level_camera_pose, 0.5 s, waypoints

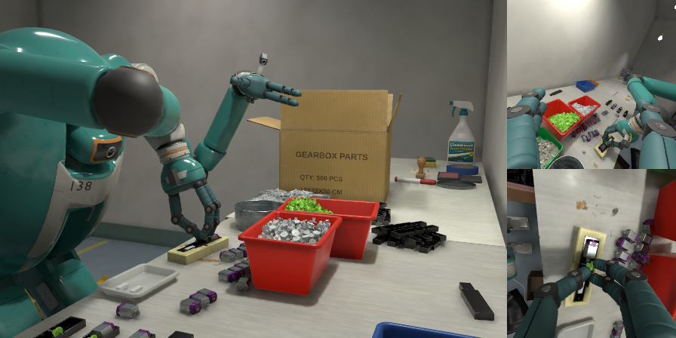R -99 273 948, 34 93 -11, 90 -36 -24, 0, tips 0 -9 146, 12 10 147, -12 4 146. L 27 0 1153, 21 7 -97, -94 -27 -22, 126, tips 0 75 145, 12 -74 147, -12 -74 147. Camera 316, 0 16 99, 100 0 0
R475568487534593489590464476000t500500500i500500500m500500500 L507500538521507403406473478126t500500500i500500500m500500500

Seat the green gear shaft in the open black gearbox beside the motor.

R475569487534593484590463477000t500503499i500496498m500501500
